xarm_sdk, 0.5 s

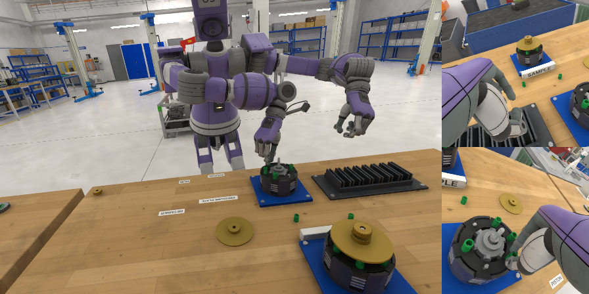R 467 57 94, 0 -2 -100, 57 -82 2, 1, tips 15 34 125, 16 58 126, 6 43 67, -10 41 60. L 538 260 167, -7 -37 -93, -98 18 0, 7, tips 18 -31 106, 18 -63 108, 6 -43 74, -10 -40 66. Base. Camera 1045 -217 440, -89 18 -41, 24 97 -9
right.set_servo_cartesian([467.0, 57.2, 94.3, 179.0, 0.6, 35.0])
right.set_gripper_position(13)
right.move_thumb(15.3, 34.4, 124.5)
right.move_index(16.2, 58.2, 125.9)
right.move_middle(6.2, 43.5, 66.8)
right.move_ring(-9.8, 41.4, 59.7)
left.set_servo_cartesian([538.5, 259.9, 166.7, 179.9, -22.2, -100.1])
left.set_gripper_position(61)
left.move_thumb(17.8, -31.0, 106.0)
left.move_index(17.8, -62.6, 107.9)
left.move_middle(6.4, -43.3, 74.4)
left.move_ring(-9.9, -40.3, 65.7)
base.move(0.0, 0.0, 0.0)

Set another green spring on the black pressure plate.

right.set_servo_cartesian([467.0, 57.2, 90.3, 178.9, 0.5, 35.1])
right.set_gripper_position(62)
right.move_thumb(15.2, 30.0, 124.7)
right.move_index(16.2, 62.2, 126.0)
right.move_middle(6.2, 43.5, 66.0)
right.move_ring(-9.9, 42.0, 59.4)
left.set_servo_cartesian([538.6, 259.9, 166.7, 179.9, -22.2, -100.1])
left.move_thumb(17.7, -31.1, 106.8)
left.move_index(17.8, -62.3, 107.8)
left.move_middle(6.4, -44.0, 73.9)
left.move_ring(-9.9, -40.6, 65.0)
